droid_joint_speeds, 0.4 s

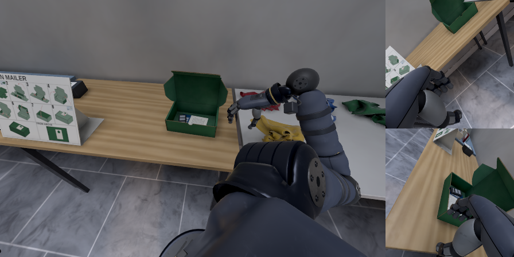R joints -42 38 87 130 98 -98 -25, 221 -478 933, 7 2 -100, 95 31 7, 60, tips 15 9 125, 21 85 125, 4 84 126, -13 85 121, -28 87 109. L joints 40 70 -23 130 101 -74 -14, 388 211 955, 3 -7 -100, -40 91 -7, 45, tips 15 -17 124, 21 -77 126, 4 -77 125, -13 -78 122, -27 -80 109. Torso joints 593. Base. Head -49 46. Camera 102 -60 1306, 46 -52 -72, -75 -66 0

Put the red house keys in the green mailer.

[0.00, -0.02, 0.03, 0.01, 0.02, -0.02, -0.01, 0.37, 0.000, 0.000, 0.000, 0.000, 0.000, 0.000, 0.000, 0.000, 0.000, 0.000, 0.000, 0.000, 0.000, 0.000, 0.000, -0.01, 0.02, 0.02, 0.02, 0.01, 0.02, 0.00, 0.53, 0.000, 0.000, 0.000, 0.000, 0.000, 0.000, 0.000, 0.000, 0.000, 0.000, 0.000, 0.000, 0.000, 0.000, 0.000, 0.000, 0.255, -0.027, -0.538, 0.00, 0.00]
